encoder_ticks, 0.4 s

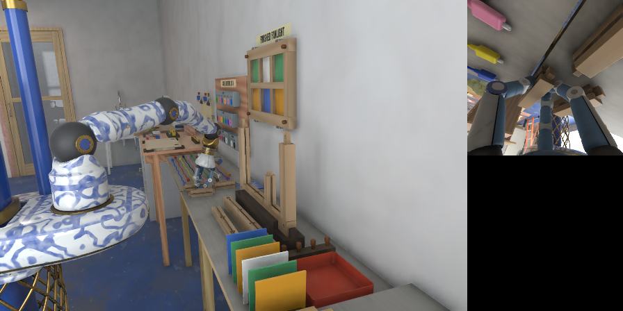R joints -39 75 10 42 2 76 130, 459 428 821, -29 -1 -96, 3 -100 0, 10, tips 0 -25 145, 4 5 146, -5 4 146. Torso joints 566. Base. Camera 231 -914 1263, 27 94 -22, 96 -29 -4
1605,2905,2158,2528,2066,2908,3530,10,0,-25,145,4,5,146,-5,4,146,566,0,0,2048

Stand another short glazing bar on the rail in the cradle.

1634,2763,2148,2713,2061,2807,3515,31,0,6,129,-28,-16,111,29,-16,112,566,0,0,2048
